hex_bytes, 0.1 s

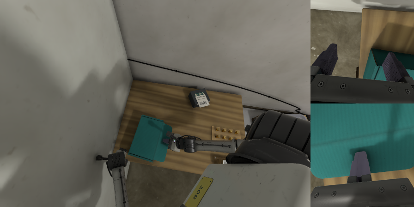R 68 889 135, -70 69 20, 28 0 96, 0. L -206 861 25, -16 99 5, 28 0 96, 94. Base. Head -49 66. Camera 980, 0 91 41, 100 0 0

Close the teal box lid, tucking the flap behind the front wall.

8037FD8317F58597EEFF37E17FD890800800800000800800800800800
